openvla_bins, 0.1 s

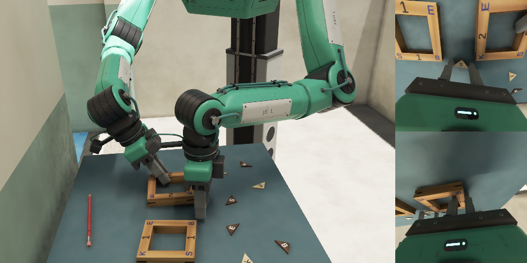R -79 103 876, 52 75 42, -9 -44 89, 17. L 10 152 768, 3 90 44, 16 -44 89, 39. Camera 492, -3 -90 -43

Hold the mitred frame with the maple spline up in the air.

128 123 126 128 128 128 0 135 118 132 128 140 134 72
